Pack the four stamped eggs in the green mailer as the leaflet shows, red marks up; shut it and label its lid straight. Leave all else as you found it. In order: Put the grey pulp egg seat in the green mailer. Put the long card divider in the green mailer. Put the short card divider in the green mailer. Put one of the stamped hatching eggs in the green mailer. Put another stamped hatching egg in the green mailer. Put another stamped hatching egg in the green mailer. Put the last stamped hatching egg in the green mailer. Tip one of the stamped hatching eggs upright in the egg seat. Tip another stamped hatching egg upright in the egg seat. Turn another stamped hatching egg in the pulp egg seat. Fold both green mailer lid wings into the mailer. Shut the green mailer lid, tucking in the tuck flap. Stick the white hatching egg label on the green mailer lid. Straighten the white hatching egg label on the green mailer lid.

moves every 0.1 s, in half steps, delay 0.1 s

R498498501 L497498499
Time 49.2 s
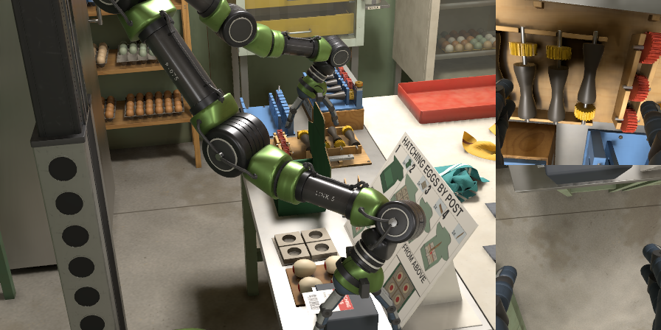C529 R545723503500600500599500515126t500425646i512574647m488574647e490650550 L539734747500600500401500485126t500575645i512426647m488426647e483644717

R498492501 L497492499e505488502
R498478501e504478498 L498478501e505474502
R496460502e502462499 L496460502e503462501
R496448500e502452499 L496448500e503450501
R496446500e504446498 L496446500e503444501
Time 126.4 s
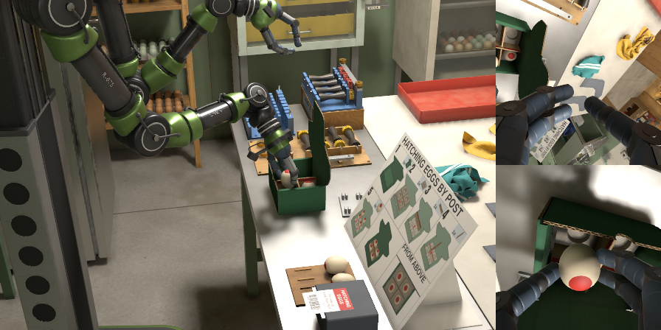C529 R518736666525596515451500587034t500474645i512525646m488526646e433672614 L524659710563577489571449549011t500515645i512486647m488486647e412681697

Rt500505499i500495499m500494498
Rt500502500i500498500m500498500
Rt500499500i500501500m500501500
Rt500498500i500502500m500502500
R497500499i500502500m500502500
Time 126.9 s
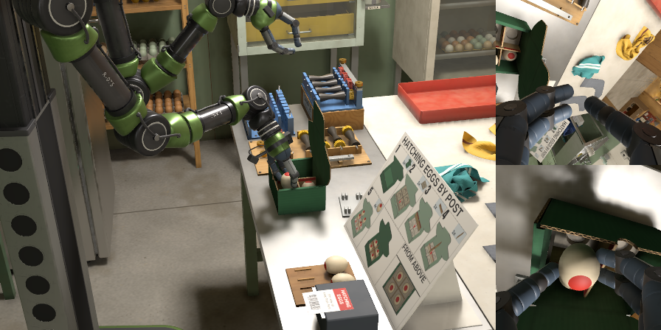C529 R518737666525596515450500587036t500473645i512526646m488526647e433672614 L524659710563577489571449549011t500515645i512486647m488486647e412681697

hold
Rt500499500i500502500m500502500
R499498498t500499500
Rt500498500
hold
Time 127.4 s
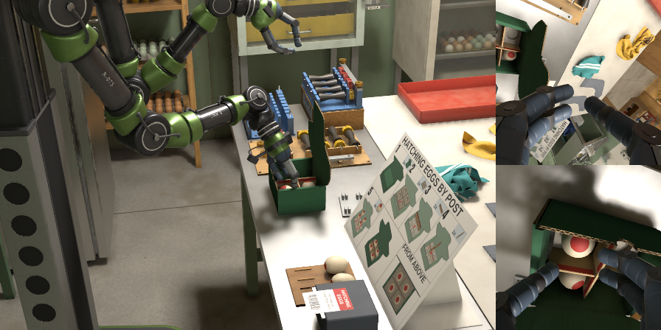C529 R518737666525596515450500587041t500470645i512529646m488529647e433672614 L524659710563577489571449549011t500515645i512486647m488486647e412681697

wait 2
R497490499t500498500i500502500m500502500
R497480499502498499500
R497462499
R496454493504502500500
R503462474518516504500
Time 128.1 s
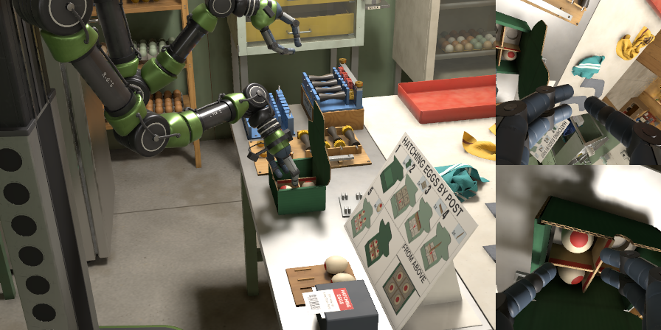C529 R518735666525595516450499586045t500468645i512531646m488531647e433672613 L524659710563577489571449549011t500515645i512486647m488486647e412681697

R510482453536530509500
R515506436551542512500t500500501
R514520430556546514500
R511526429556550514500
R509526433556550512500
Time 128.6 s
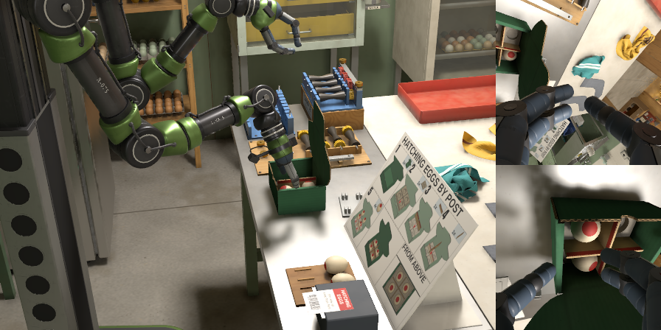C529 R520732658525590534470473592046t500468646i512531646m488531647e430676604 L524659710563577489571449549011t500515645i512486647m488486647e412681697

R507524434555552510500
R508520436555552510500
R509516433553552511500
R509514433553552511500
R509514430552554510500
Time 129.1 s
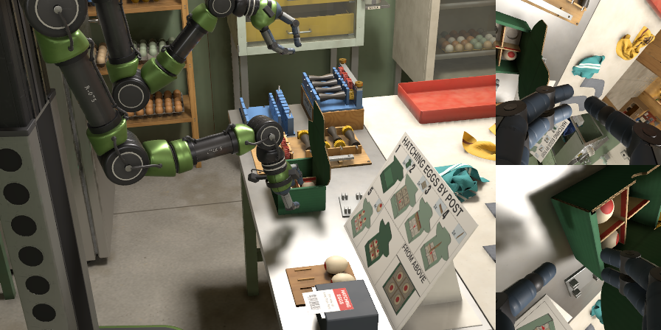C529 R523736644536574557507436577046t500468646i512531646m488531647e424679593 L524659710563577489571449549011t500515645i512486647m488486647e412681697

R509514430552554510500
R509514430554554509500
R509516430554552509500
R508520431554552509500
R510520435555550508500
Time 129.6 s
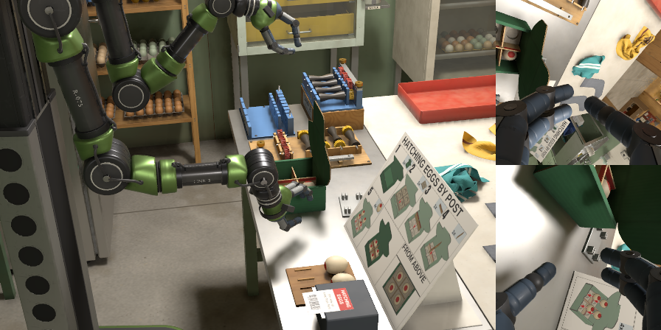C529 R525739629556552564537415537046t500468646i512531646m488531647e416681587 L524659710563577489571449549011t500515645i512486647m488486647e412681697

R505520439556550510500
R504514442556552510500
R502510443555552510500
R501508444555552510500
R500506442554552509500
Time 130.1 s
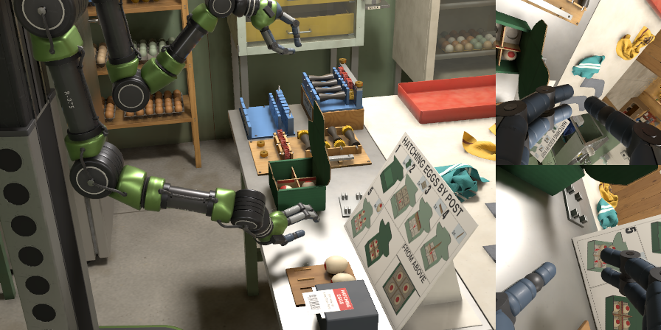C529 R528743616577531556547413483046t500468646i512531646m488531647e411681585 L524659710563577489571449548011t500515645i512486647m488486647e412681697

R496504439555552510500
R494504436555552510500
R495504433553552511500
R496508430553552511500
R498512429553552511500
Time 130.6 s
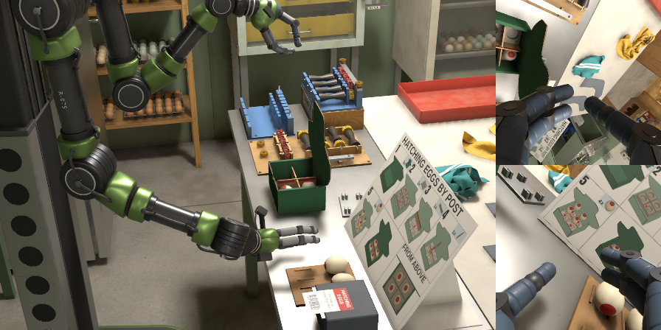C529 R528744602593520532537434434046t500468646i512531646m488531647e407682585 L524659710563577489571449548011t500515645i512486647m488486647e412681697

R506516432550550510500
R515518441543544510500
R515514459530528505500
R510508479515514504500
hold
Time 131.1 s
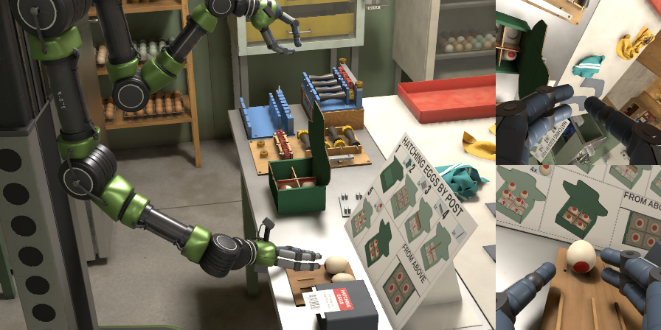C529 R530747588598520506513464408046t500468646i512531646m488531647e407682584 L524659710563577489571449549011t500515645i512486647m488486647e412681697

hold
R498496501
R501498502
R521506505
R542516508498498501500
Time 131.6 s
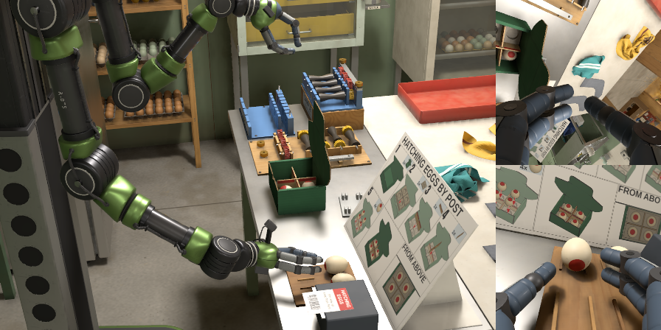C529 R530747587598521505512466407046t500468646i512531646m488531647e408682584 L524658710563577489571449549011t500515645i512486647m488486647e412681697

R551518508
R545516504
R530510503
R519504502
hold
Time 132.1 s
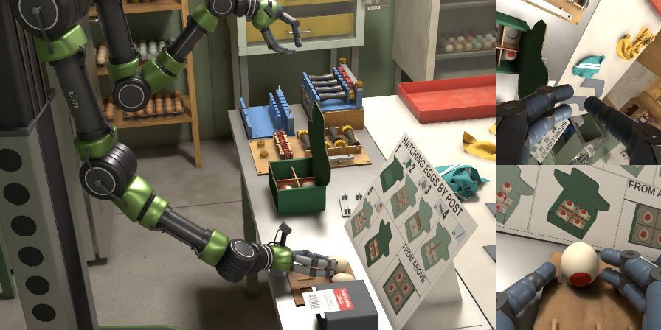C529 R539751588598521505513466407046t500468646i512531646m488531647e420680582 L524659710563577489571449548011t500515645i512486647m488486647e412681697

R503498501
hold
Rt500505500i500496500m500496500
Rt500506500i500495500m500495500
Rt500506500m500495500
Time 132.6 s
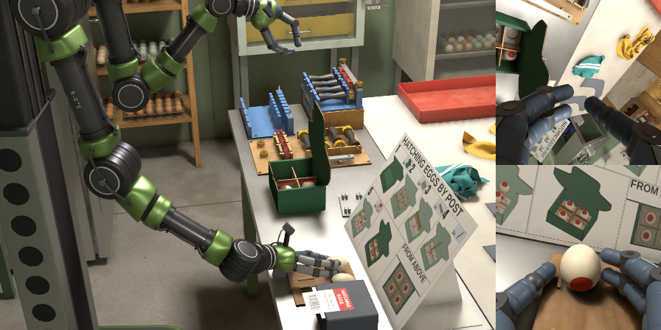C529 R540751588598521506513466407044t500469646i512530646m488531647e421680582 L524659710563577489571449549011t500515645i512486647m488486647e412681697

Rt500506500i500495500m500495500
Rt500501499i500500501m500499500
Rt500504498i500498499m500497499
Rt500508497i500495498m500495498
Rt500510497i500493498m500493498
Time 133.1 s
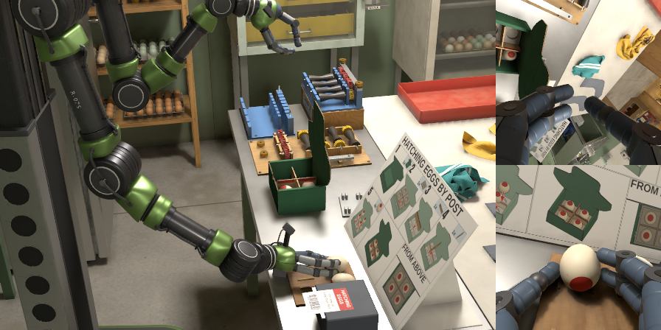C529 R540751588598521506513466407036t500473645i512527647m488527647e421680582 L524659710563577489571449549011t500515645i512486647m488486647e412681697

Rt500509498
Rt500508498
hold
Rm500493498
hold
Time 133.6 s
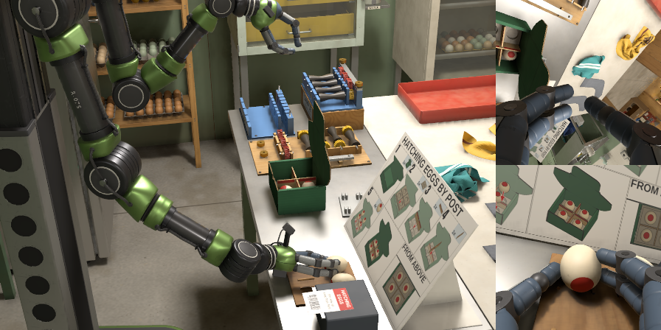C529 R540751588598522506513466407034t500475645i512526646m488527646e421680582 L524659710563577489571449549011t500515645i512486647m488486647e412681697

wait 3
R498498501
hold
hold
R498494501
R498488501
R498478501
R497470504497498499500
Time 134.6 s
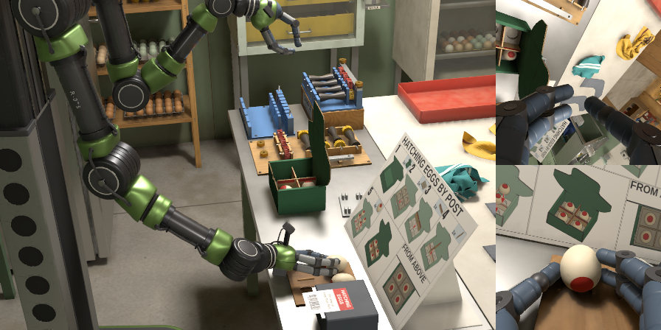C529 R540750588597522505513466407034t500475645i512526646m488527646e421680582 L524659710563577489571449548011t500515645i512486647m488486647e412681697

R498458519492490497500
R496450540482480496500
R491448567468464494500
R490452586456454493500
R483464594449446492500
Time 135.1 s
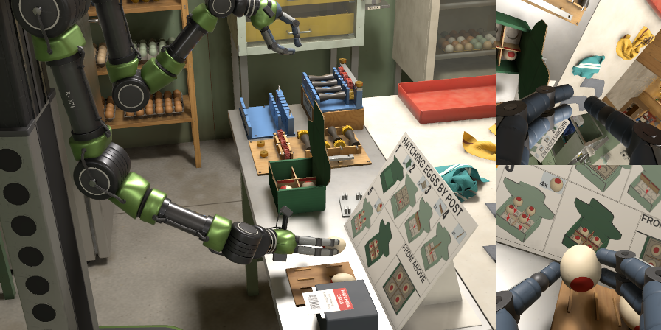C529 R540741596596521517525454415034t500475645i512526646m488527646e415681583 L524659710563577489571449548011t500515645i512486647m488486647e412681697

R480472593446444491500
R476478586445444492500
R474482582444446490500
R474484576442446491500
R472484573442446491500
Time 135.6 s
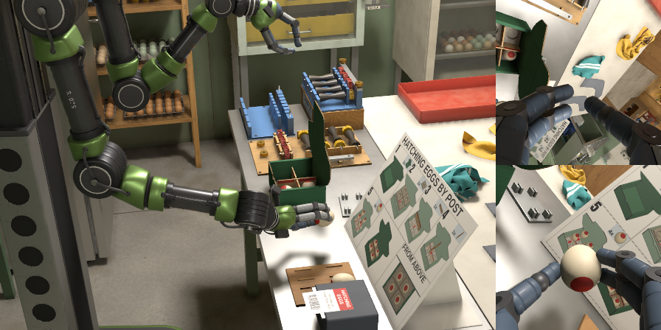C529 R535736617585528544548424456034t500475645i512526646m488527646e414681585 L524659710563577489571449549011t500515645i512486647m488486647e412681697

R474480569442446491500
R474478569444446490500
R476474573445446490500
R474472578445446490500
R475472584445444490500
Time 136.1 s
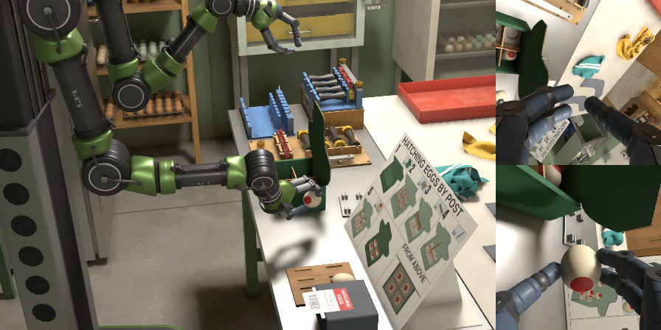C529 R530732633566546560549414512034t500475645i512526646m488527646e416681587 L524659710563577489571449549011t500515645i512486647m488486647e412681697

R475472589448444490500
R475478593448442490500
R476484595449442492500
R477492592446442491500
R478496590446444491500
